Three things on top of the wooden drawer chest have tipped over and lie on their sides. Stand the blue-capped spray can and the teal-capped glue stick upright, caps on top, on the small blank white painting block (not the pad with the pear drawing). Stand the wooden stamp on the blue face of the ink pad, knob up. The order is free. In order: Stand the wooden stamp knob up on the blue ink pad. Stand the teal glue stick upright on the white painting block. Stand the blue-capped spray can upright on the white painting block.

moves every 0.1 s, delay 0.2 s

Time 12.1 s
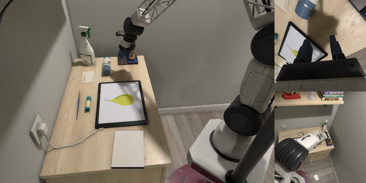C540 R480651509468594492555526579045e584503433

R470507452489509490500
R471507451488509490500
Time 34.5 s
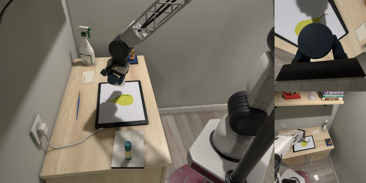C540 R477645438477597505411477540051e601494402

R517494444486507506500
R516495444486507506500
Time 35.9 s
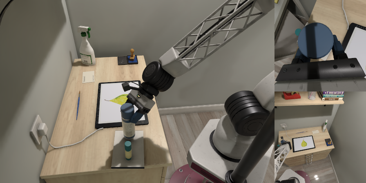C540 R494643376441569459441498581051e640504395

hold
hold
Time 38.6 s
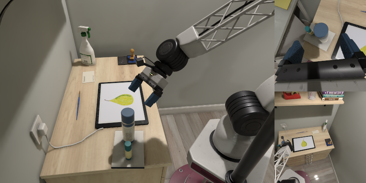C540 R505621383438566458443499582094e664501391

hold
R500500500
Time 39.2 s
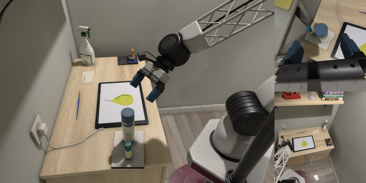C540 R506618384438566458443499582094e668501390

hold
hold
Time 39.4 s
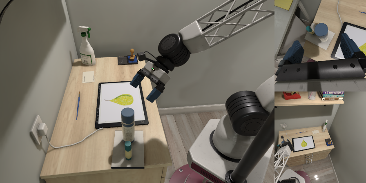C540 R506618384438566458443499582094e668501390

hold
hold
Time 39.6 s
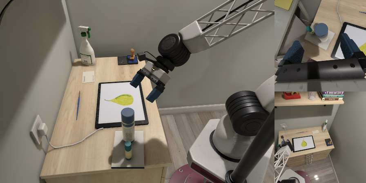C540 R506618384438566458443499582094e668501390

done
